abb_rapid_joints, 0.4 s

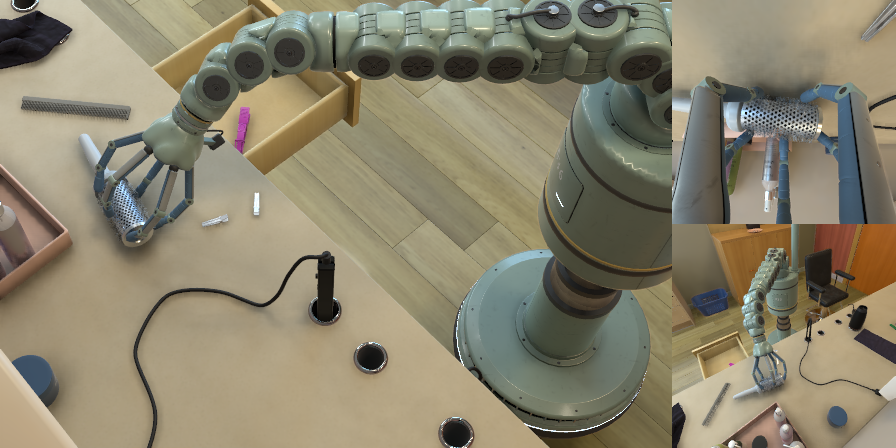R joints 4 31 1 0 28 17 -83, 871 33 944, 61 29 -74, 23 82 52, 80, tips 0 -58 191, 47 -15 191, 32 44 191, -16 22 191, -53 -17 191. Torso joints 191. Camera 639 847 2222, -7 -51 -86, -100 10 2
MoveAbsJ [4.4,31.3,1.4,0.0,27.9,17.4,-83.2], vmax, fine, tool0;
g_MoveTo 79.8;
Set_thumb [0.0,-57.7,191.1];
Set_index [46.7,-15.2,190.9];
Set_middle [31.8,43.7,191.1];
Set_ring [-15.6,21.5,191.1];
Set_little [-53.3,-17.3,191.0];
Set_torso [191.0];

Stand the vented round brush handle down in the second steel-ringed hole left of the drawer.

MoveAbsJ [5.0,29.6,1.3,1.7,28.5,17.0,-84.3], vmax, fine, tool0;
g_MoveTo 64.8;
Set_thumb [0.0,-41.9,190.1];
Set_index [22.5,-7.4,186.2];
Set_middle [16.9,23.3,187.4];
Set_ring [-1.1,1.2,181.8];
Set_little [-29.5,-9.2,187.8];
